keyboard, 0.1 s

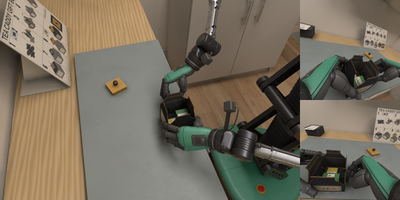R 68 680 545, -2 86 -50, -100 0 5, 4, tips 13 39 123, 21 57 125, 4 58 125, -12 58 122, -27 61 110. L 85 668 456, -20 57 80, 97 0 24, 93, tips 15 9 124, 21 -100 125, 4 -98 125, -12 -98 122, -28 -93 108. Base. Camera 742, -1 77 63, 100 2 0

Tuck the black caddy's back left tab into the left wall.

R> w1 z8 thumb 1 -3 0 index 0 1 0 middle 0 1 0 ring 0 1 0 little 0 1 0 L> x15
